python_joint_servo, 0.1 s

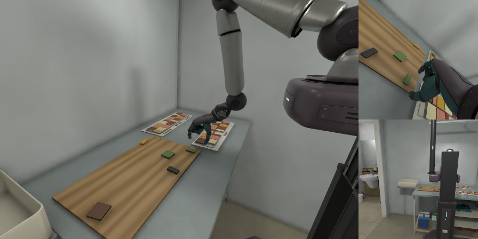R joints 13 67 -6 124 -21 -57 2, 439 -67 880, 13 1 -99, 99 5 13, 39, tips 15 10 124, 15 84 126, 6 43 74, -10 41 65, -22 40 59. Torso joints 860. Base. Camera 211 548 1212, 44 -83 -35, -88 -48 2
arm.servo_j([0.233, 1.167, -0.112, 2.167, -0.368, -0.987, 0.041])
arm.gripper.move(0.039)
arm.move_thumb(0.015, 0.010, 0.124)
arm.move_index(0.015, 0.084, 0.126)
arm.move_middle(0.006, 0.043, 0.074)
arm.move_ring(-0.010, 0.041, 0.065)
arm.move_little(-0.022, 0.040, 0.059)
torso.move(0.860)
base.move(0.000, 0.000, 0.000)

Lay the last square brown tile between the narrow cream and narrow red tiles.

arm.servo_j([0.062, 1.135, -0.038, 2.164, -0.167, -0.916, 0.008])
arm.move_thumb(0.015, 0.009, 0.124)
arm.move_middle(0.006, 0.044, 0.074)
arm.move_little(-0.021, 0.040, 0.059)
